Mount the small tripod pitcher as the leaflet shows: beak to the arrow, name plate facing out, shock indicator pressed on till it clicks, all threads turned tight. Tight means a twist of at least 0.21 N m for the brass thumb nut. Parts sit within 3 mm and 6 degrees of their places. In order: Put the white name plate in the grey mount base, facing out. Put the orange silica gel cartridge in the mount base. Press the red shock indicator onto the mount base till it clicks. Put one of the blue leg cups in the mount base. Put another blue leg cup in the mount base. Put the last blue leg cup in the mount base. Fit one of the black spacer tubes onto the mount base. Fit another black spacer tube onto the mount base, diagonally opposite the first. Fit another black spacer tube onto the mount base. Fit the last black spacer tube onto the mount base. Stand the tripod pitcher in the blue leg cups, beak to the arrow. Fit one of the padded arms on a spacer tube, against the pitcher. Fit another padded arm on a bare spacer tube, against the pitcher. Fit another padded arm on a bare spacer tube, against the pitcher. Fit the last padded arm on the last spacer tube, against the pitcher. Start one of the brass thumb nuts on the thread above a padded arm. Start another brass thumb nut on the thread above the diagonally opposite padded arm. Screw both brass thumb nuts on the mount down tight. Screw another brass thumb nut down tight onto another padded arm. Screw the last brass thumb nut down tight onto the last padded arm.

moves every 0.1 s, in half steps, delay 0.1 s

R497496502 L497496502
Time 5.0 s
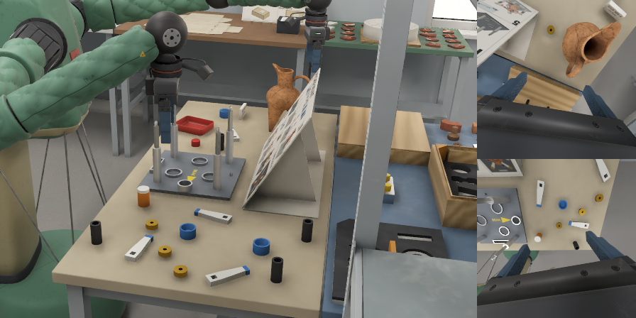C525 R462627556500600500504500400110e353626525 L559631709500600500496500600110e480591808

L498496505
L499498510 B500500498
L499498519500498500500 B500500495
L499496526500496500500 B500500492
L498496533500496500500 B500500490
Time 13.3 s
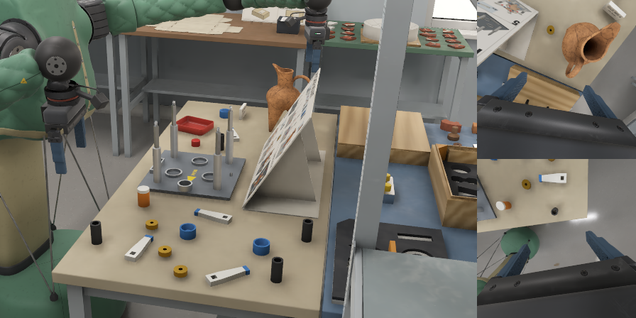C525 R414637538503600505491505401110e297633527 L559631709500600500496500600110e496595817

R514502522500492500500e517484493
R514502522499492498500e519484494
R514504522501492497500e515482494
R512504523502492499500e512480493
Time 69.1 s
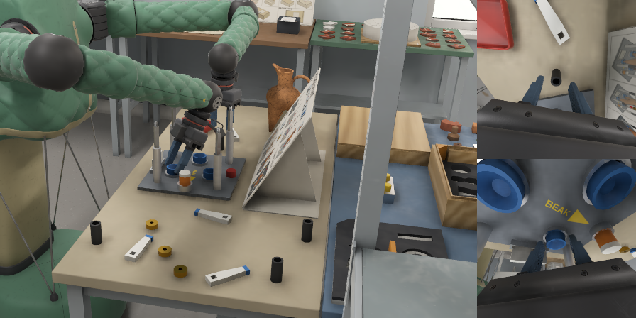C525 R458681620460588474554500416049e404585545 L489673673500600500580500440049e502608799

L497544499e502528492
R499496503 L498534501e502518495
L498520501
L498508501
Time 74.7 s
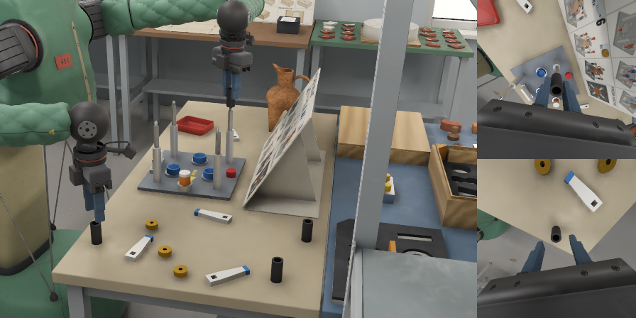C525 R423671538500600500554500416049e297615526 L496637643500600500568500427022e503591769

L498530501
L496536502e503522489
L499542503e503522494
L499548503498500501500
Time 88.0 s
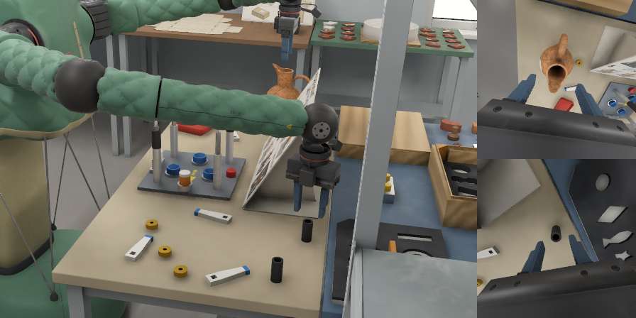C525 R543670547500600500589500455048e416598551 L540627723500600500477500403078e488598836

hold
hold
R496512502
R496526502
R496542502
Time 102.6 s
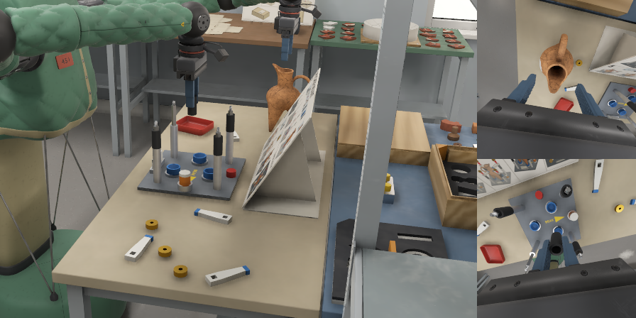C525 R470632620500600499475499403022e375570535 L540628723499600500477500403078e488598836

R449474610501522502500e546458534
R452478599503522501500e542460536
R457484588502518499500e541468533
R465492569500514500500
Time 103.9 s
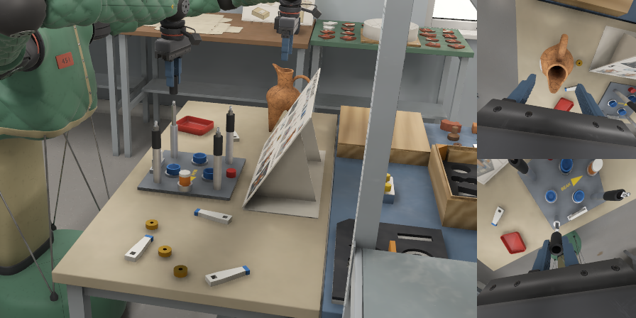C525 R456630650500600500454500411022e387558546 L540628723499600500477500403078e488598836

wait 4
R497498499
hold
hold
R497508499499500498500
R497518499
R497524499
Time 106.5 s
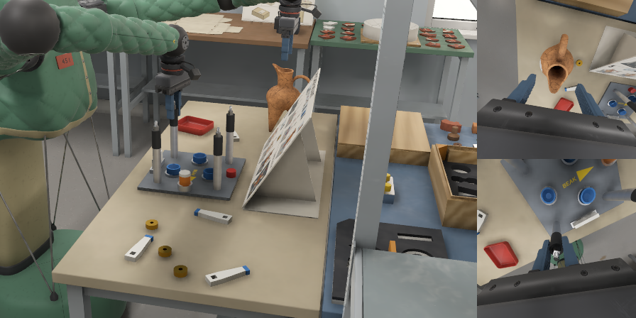C525 R456654650500600500454500411022e393568545 L540628723499600500477500403078e488598836

L498528501
L498546501
L497558499
L496560500e504526498
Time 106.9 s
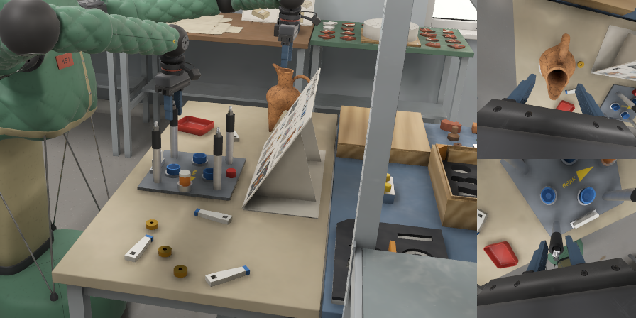C525 R456654650500600500454500411035e393568545 L540635723499600500477500403078e488601836

L496552500
L497538499
R497498499 L497522499
L499508498
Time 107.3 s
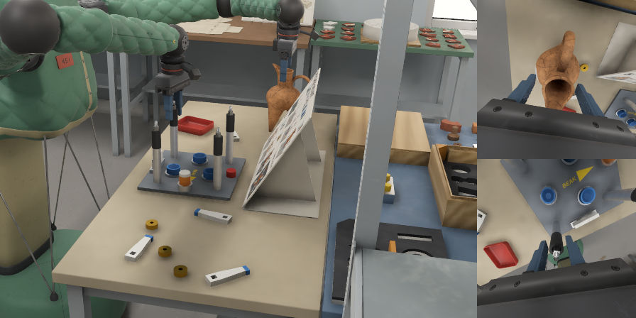C525 R456654650500600500454500411035e393567545 L540646724499600500477500403078e487605838

hold
hold
L497496499501500497460
L497496499501500497460
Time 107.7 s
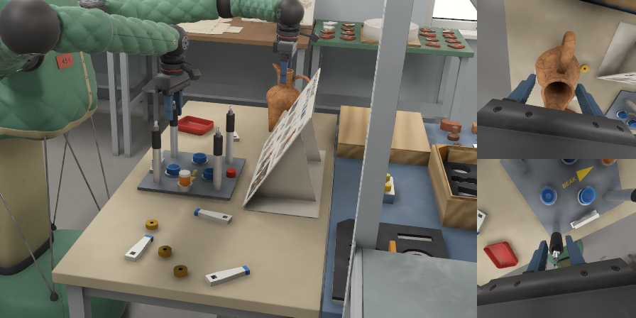C525 R456654650500600500454500411035e393568545 L540647723500600500477500403078e487606838

L496496500500500500460
hold
hold
hold
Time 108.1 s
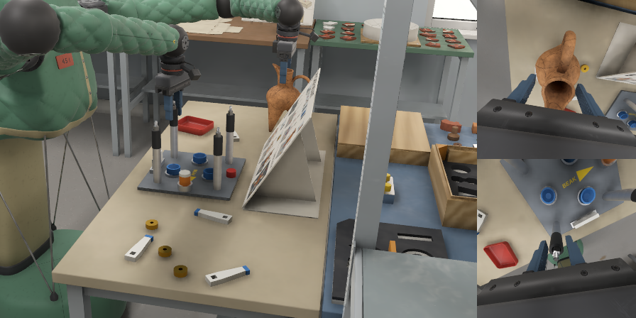C525 R456654650500600500454500411035e393568545 L540646724500600500477500403078e487606838

hold
L497496499500500500460
L497496499500500500490
L499496498500500500490
L499496498500500500490
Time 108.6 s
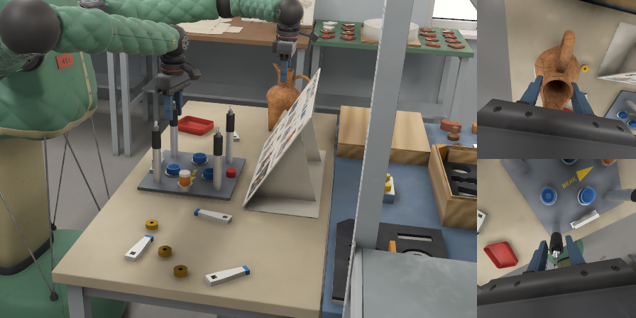C525 R456654650500600500454500411035e393568545 L540646724500600500477500403052e487606838

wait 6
L496496497
hold
hold
L498496496
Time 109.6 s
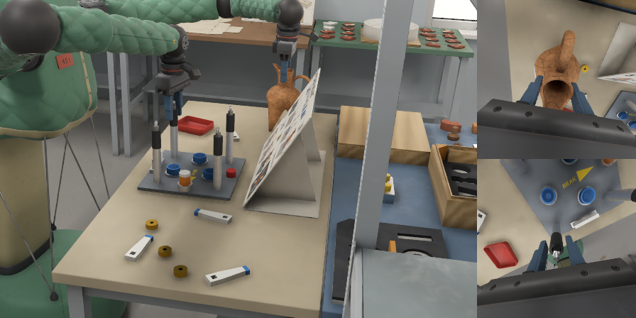C525 R456654650500600500454500411035e393568545 L540646723500600500478500403052e488606838

hold
R497496499
R497484499 L497488499
R497466499 L496478497
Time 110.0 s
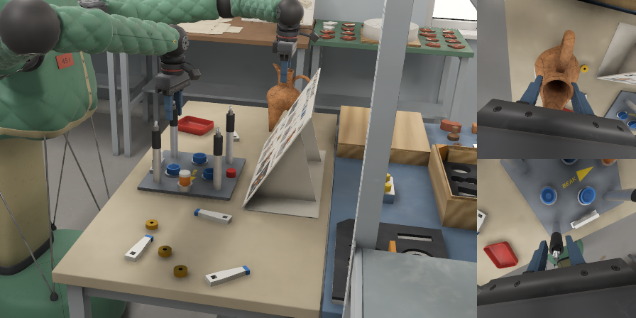C525 R456654650500600500454500411035e393568545 L540646723500600500477500403052e488606837

R498440501 L492462493500496500500
R497420499500498500500e487472505 L486450487499494498500
R501418490500490500500e483474502 L479440475499488498500
R506426481500478500500 L473436463500482500500
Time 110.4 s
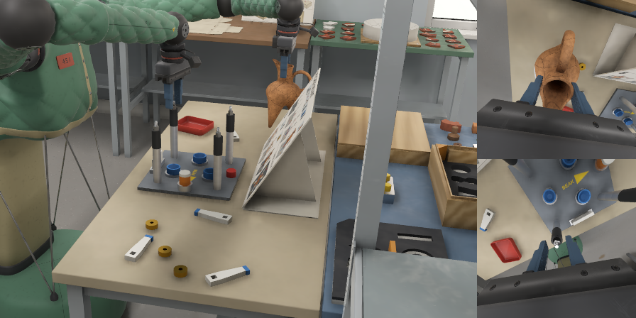C525 R456644650500600500455500411035e390563545 L539641722500600500480500402052e488604836

R514442463500462500500 L465438448500478500500
R521454447500448500515 L460440440500474500500e521470447
R525466438500438500500 L454442436500470500500e520466446
R525474438500434500500 L452444433500470500500e520466441
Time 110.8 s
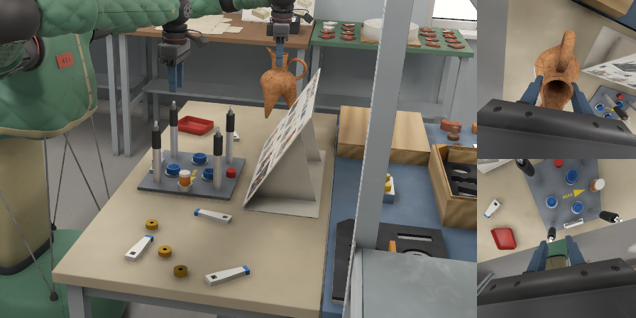C525 R459631643501600500479500402041e384563542 L532629712500600500495500400052e491598829

R525482441500434500500 L453446435500470500500
R525486441499432498500e490530485 L454446436500468500500
R526492440497432499500e492526486 L451448436500468500500
R528498439497432499500e495530487 L450450434499468498500
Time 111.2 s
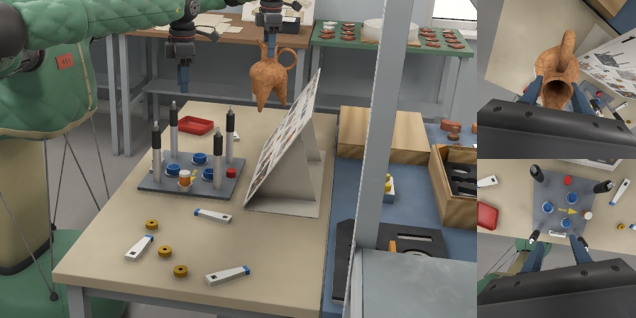C525 R465627630500600501527501404050e378569537 L523619698500600500518500402052e494590819

R526502440500432500500e495534487 L451452436499470498500
R526506440500434500500e496532489 L454450436500470500500
R526512440500432500500e499532489 L450448434500468500500
R526516443499434498500 L450452434500468500500
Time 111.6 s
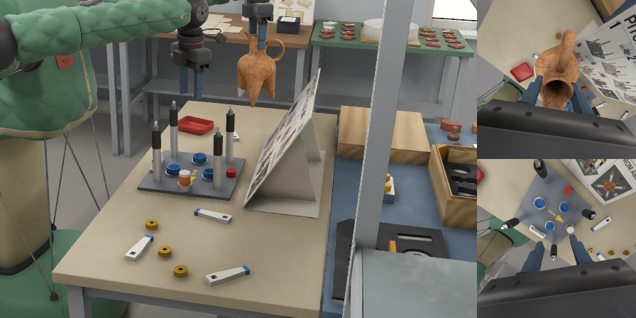C525 R472628615500600501574501433050e374576533 L512608682500600500543500410052e497580803

R526522443499434498500 L451452436500468500500
R526526443497434499500 L451454436500468500500
R527532444497434499500e506530494 L451456436499468498500e499466428
R527536444499434498500e506528494 L449456432499466498500e495462425
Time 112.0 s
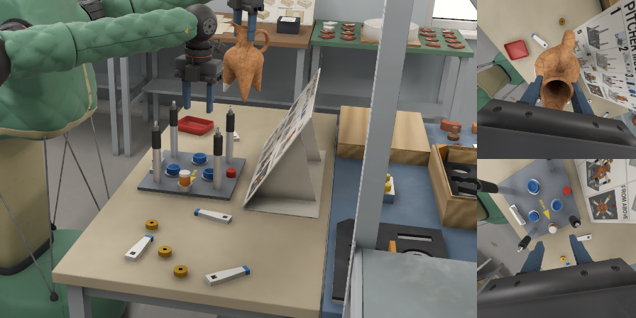C525 R477633604500600501595500469050e373582531 L503600670500600501561501421052e497574792

R524542444500436500500e506532494 L446458427500464500500e493460417
R525546445499438498500e509534495 L441462421500462500500e490462412
R526556447499438498500e511534496 L435472415500458500500e489466406
R524556448499440498500 L438486415499458498500e489474408
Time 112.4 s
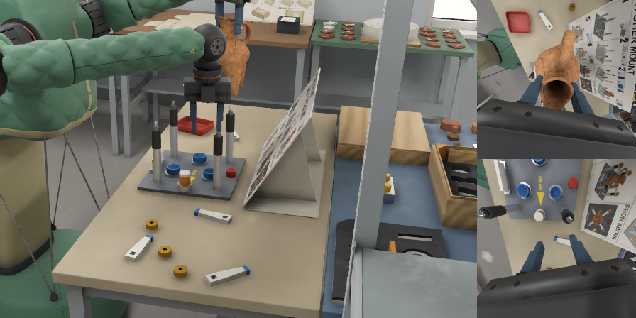C525 R483644590500600501598500522050e372589529 L490592651500600501582500443052e495562772

R523560451497442499500 L440510419497460499500e490486412
R521562452497444499500 L444536426498462501500e494502419
R523566451500442500500 L451570436498466501500e501520427
R523570451500444500500 L461594449500474500500e507536437
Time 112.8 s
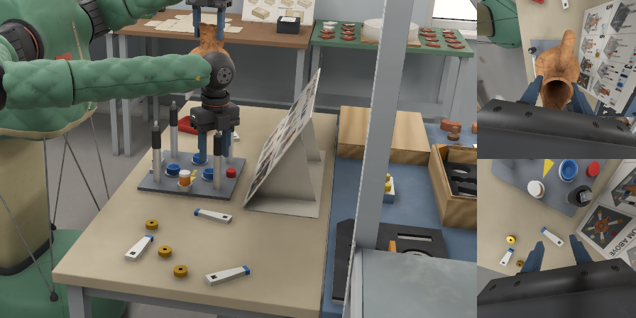C525 R488655580500600500583500555050e372594529 L479595635500600500594500466052e493559760

R522572454499448498500 L472606465500482500500e513548452
R520570457499450498500 L481610478500488500500e516556462
R516560466499458498500 L488596491500492500500e516554475
R512546475499468498500 L492574498e513546482
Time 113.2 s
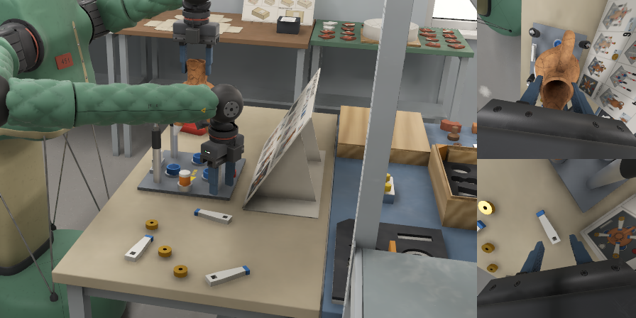C525 R493671570499600501556500583050e374600528 L473618626501600500598499480052e494566751

R506530485499480498500 L494546501e508534486
R502518492500488500500 L497526504e506524490
R501506497500494500500 L499508503
R500500500 L499500503
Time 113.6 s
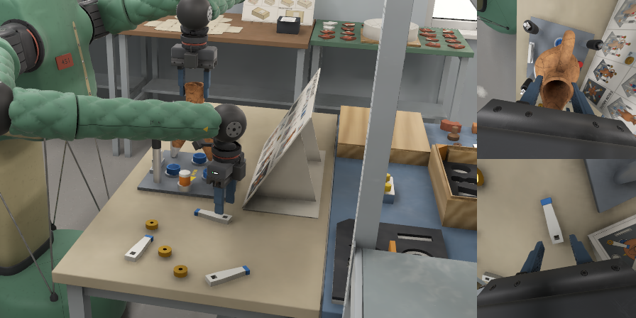C525 R495680565500600500541500591050e375603528 L472630626500600500598500482052e496572750

hold
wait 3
R499496503
R500496504 L498494505
hold
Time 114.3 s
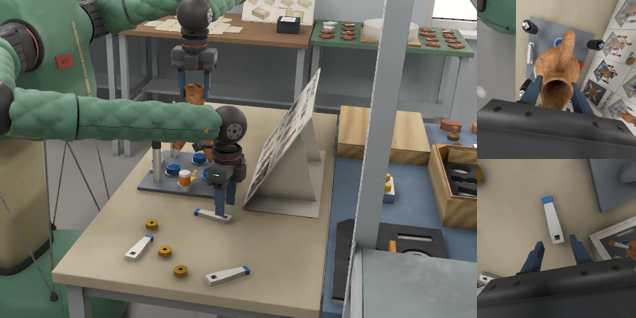C525 R495680565500600500540500592050e375604528 L472631626500600500598500482052e496572750

L498494505
hold
hold
L496506502
L496518502500498500500
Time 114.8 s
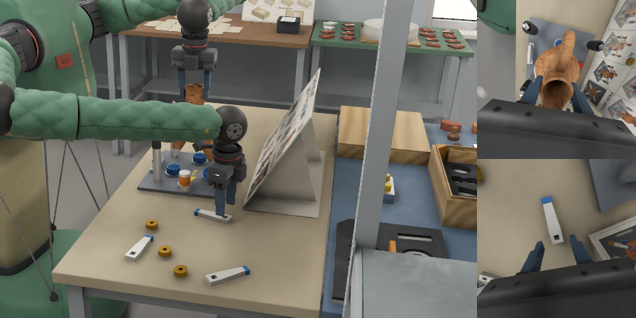C525 R495680565500600500540500592050e375604529 L472631626500600500598500482052e496572750

L496524502
L499524503
L497522504
L497518504
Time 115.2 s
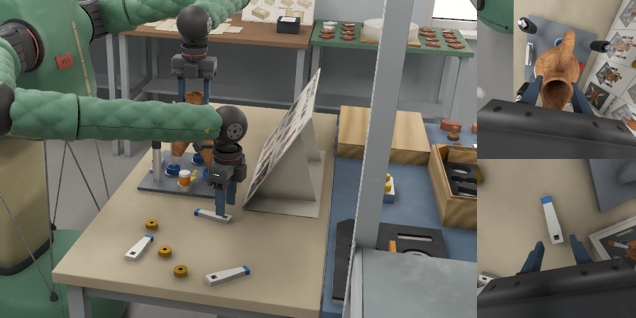C525 R495680565500600500540500592050e375604529 L472638626500600501598500483052e497575750

L498510501
L498506501
hold
R499496503
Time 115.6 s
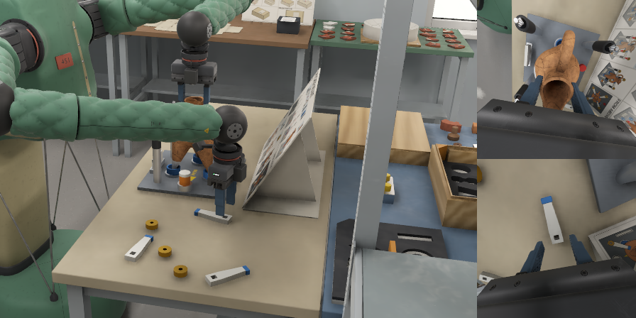C525 R495680565500600500540500592050e375603529 L472640626500600501598500483052e498577749

hold
hold
L499494503
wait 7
R499504503 L499498503500500500512
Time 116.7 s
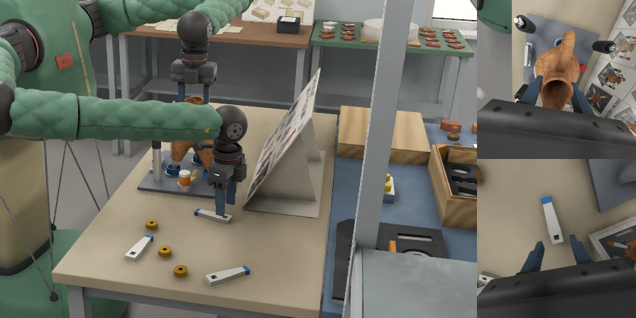C525 R495680565500600500540500592050e375604529 L472640626500600501598500483052e498577749

R499516503499498498500
R499526503
R498528501500498500500
R498522501
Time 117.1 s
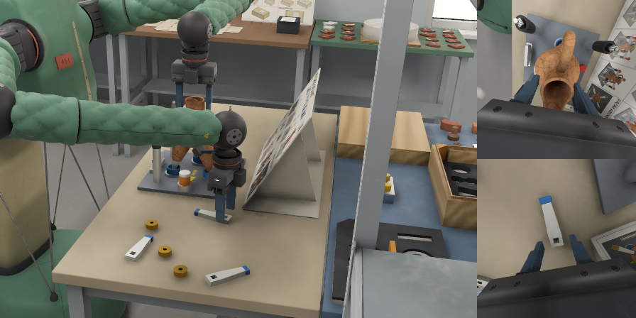C525 R495684565500600500539500592050e376605529 L472640626500600501598500483064e498578749

R497514504
hold
R499498503 L497496504
R498496501500500500460
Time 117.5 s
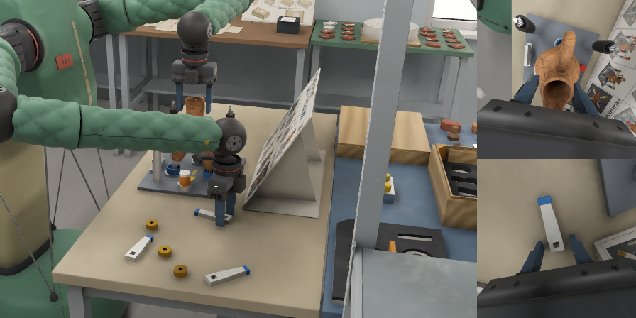C525 R495687566500600500538500592050e376607529 L472640626500600501598500483064e498578749

R498496501500500500460
R499496503500500500460
R499496503500500500470
hold
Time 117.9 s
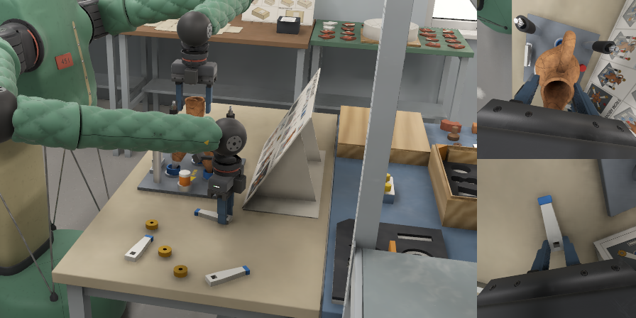C525 R495688565500600501538499592025e376607529 L472640626500600501598500483064e498578749

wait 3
R499482503 L499486503
R498464505497502499500 L499472503
R496438518497508499500e509480504 L497448504
R493416533500514500500e510468506 L497434506
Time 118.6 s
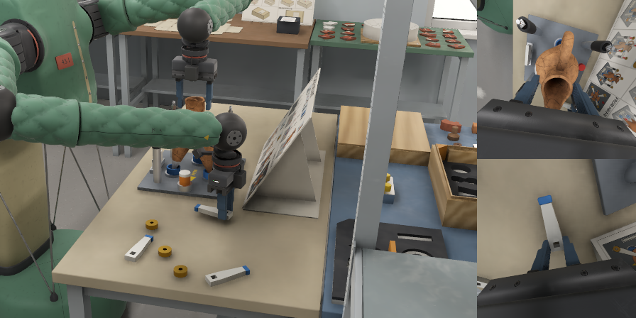C525 R495681567500600500541500591025e375604529 L472635626500600501598500483064e497575750

R490400549501518502500 L505438522500496500500
R490390558500522500500 L516458541500492500485
R491388559500526500500e517464511 L530484572500488500500e508500561
R490390558501526502500e520460512 L537510594500486500500e512512585
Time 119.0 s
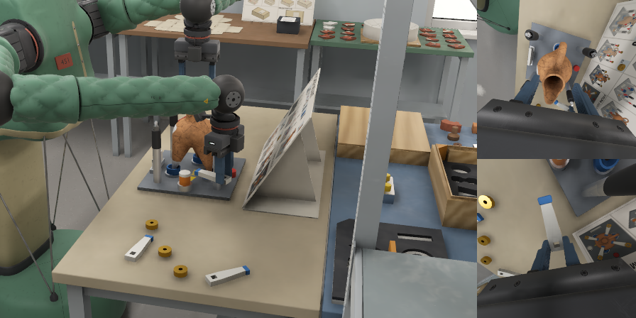C525 R493660577501600500555500584025e376596530 L475627634500600501599500488059e497571759

R489390559501524502500e521460514 L543532604500484500500e515528594
R489392559500524500500e522460515 L542552602500484500500e514540593
R488394561500526500500e526458518 L539566597500484500500e510546590
R488400561501528502500e529460520 L537572593500486500500e508550585
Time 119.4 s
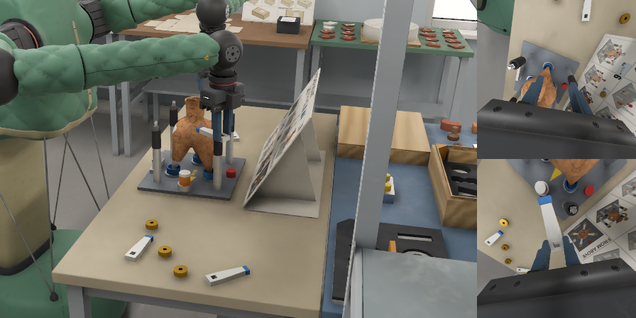C525 R491640588501600500567500574025e377588531 L483635653500600500600500498049e499575775

R489416559501526502500e529464520 L537580589500486500500e505554579
R490436553500522500500 L535588586500486500500e503556576
R492468543500518500500 L533592582500488500500e501558568
R494496531500514500500 L532592578500488500500
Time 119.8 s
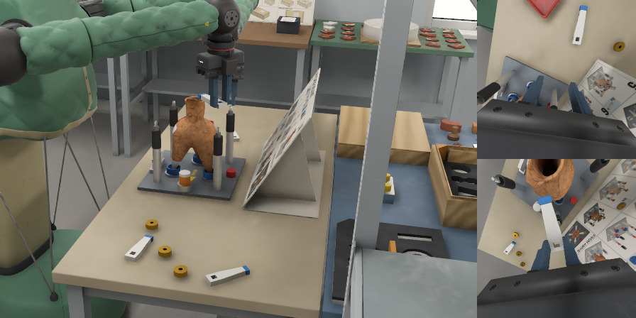C525 R489625599500600500579500561025e380580535 L491653671500600500600500508049e500584794

R496530518 L530592575500488500500
R498548508 L526586568500488500500
R496544502 L525576562502490499500e493544549
R498526501 L520556549500494500500e493530533
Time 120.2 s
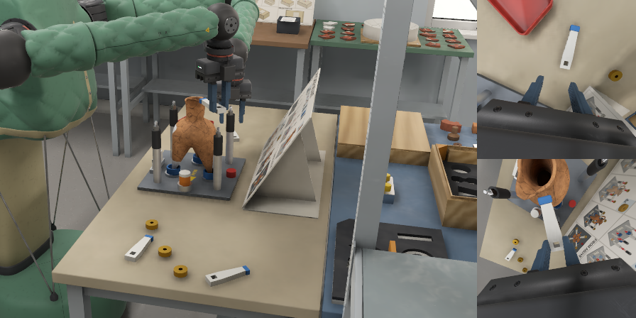C525 R489632602500600500582500557025e382581535 L498673686500600500599500517049e498596809

R499510503 L511536533500496500500
R497502504 L506520519
L502508508499498498500
L500502504
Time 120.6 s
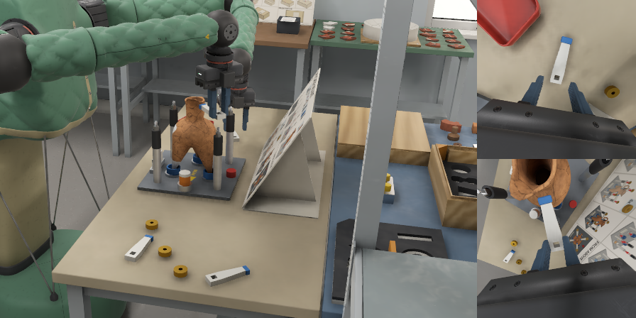C525 R489635602500600500582500557025e382583534 L500680692500600500598500520049e497600816

hold
L499498503
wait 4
L498498501
hold
hold
hold
R499506503
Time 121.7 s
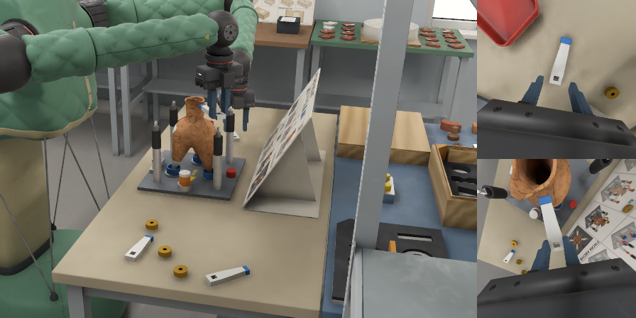C525 R489635602500600500582500557025e382583534 L500680692500600500598500520049e497600816

R499518503
R498524501
R498526501
R499526503e513512502
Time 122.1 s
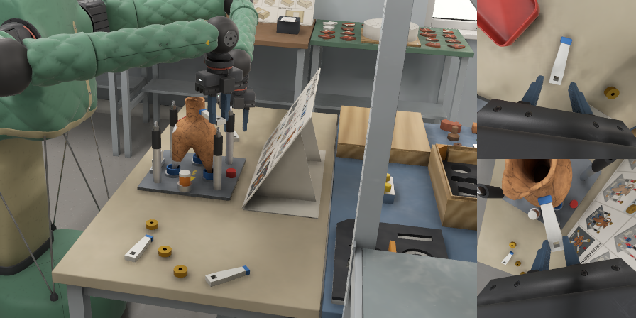C525 R489639602500600500582500557025e382585534 L500680692500600500598500520049e497600816

R499524503e514508504
R499520503
R497522504
R497516504
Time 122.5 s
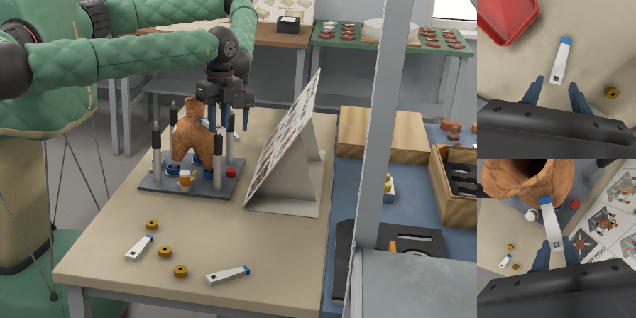C525 R489645602500600500582500557025e382586534 L500680692500600500598500520049e497600816

R498510501
hold
hold
hold
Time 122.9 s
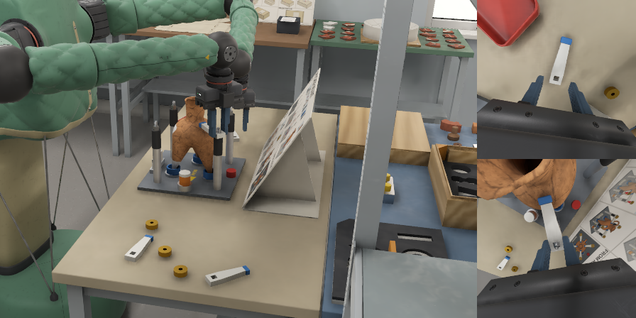C525 R489647602500600500582500557025e382588533 L500680692500600500598500520049e497600816

R497498504500500500512 L498506501
L498516501500502500500
L496528502
L496530502
R499496503 L499522503
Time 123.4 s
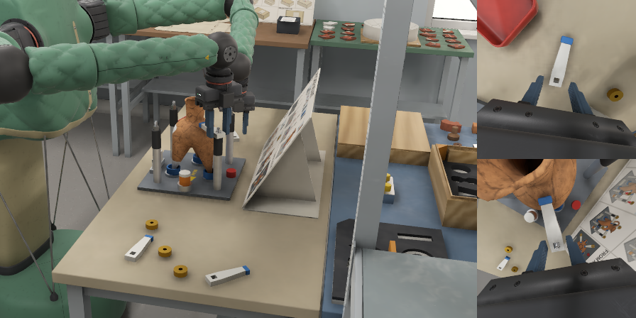C525 R489647602500600500582500557037e382588533 L500684692500600500598500519049e497602815

L499512503
hold
L498500501
L498498501500500500460
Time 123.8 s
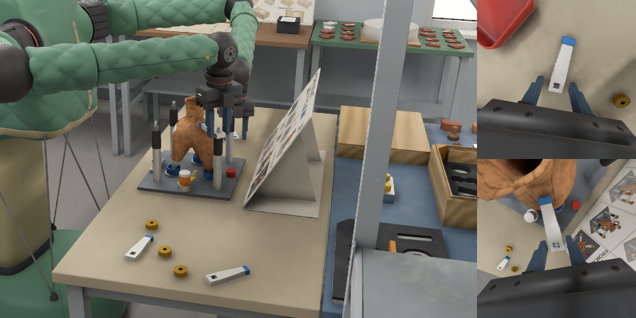C525 R489647602500600500582500557037e382588533 L500688692500600500598500519049e497604815

L498498501500500500460
L499498503500500500460
L499498503500500500475
hold
